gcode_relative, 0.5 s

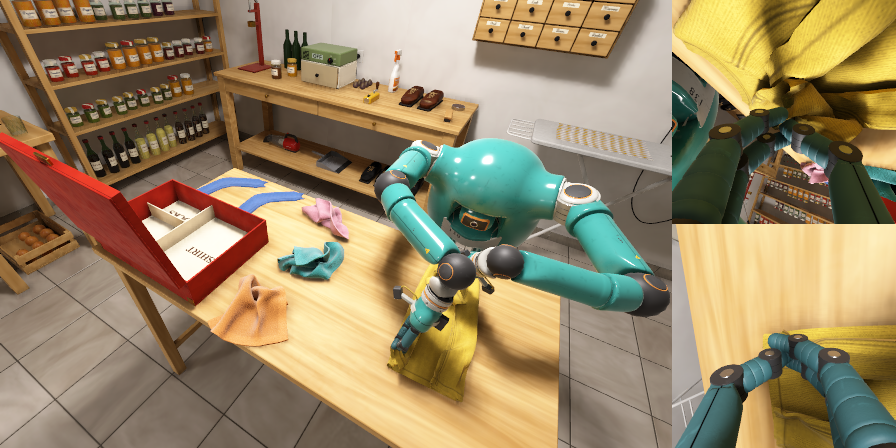R 689 -48 43, 31 -21 -93, -95 -2 -31, 0, tips 0 2 142, 12 -6 143, -12 6 146. L 403 -22 62, -46 -45 -77, 87 -43 -26, 0, tips 0 4 144, 12 -4 147, -12 3 144. Base. Camera 1116 -7 714, -68 -37 -63, -51 86 5

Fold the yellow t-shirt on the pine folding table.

T1 G91 G1 X0.3 Y10.8 Z-5.4 A-4.7 B-0.4 C-0.7 S0.5
T2 G91 G1 X-3.4 Y28.2 Z-12.4 A-4.1 B-7.2 C-2.9 S0.0
